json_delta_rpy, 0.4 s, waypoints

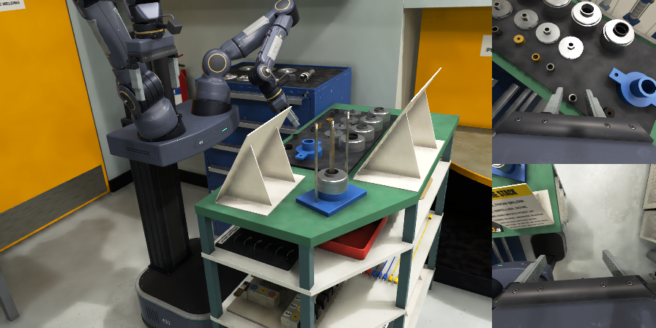R 343 -401 1217, 0 0 -100, 0 -100 0, 110. L 380 241 930, 48 28 -83, 51 -86 0, 42. Base. Camera 1067 -1106 1453, -52 75 -42, 84 54 -7

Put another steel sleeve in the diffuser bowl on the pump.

{"right": {"position": {"x": 0.4, "y": 0.0, "z": -0.2}}, "left": {"position": {"x": -1.4, "y": -0.8, "z": -44.8}}, "base": {"forward": 0.1, "left": -0.1, "turn_left": 0.0}}
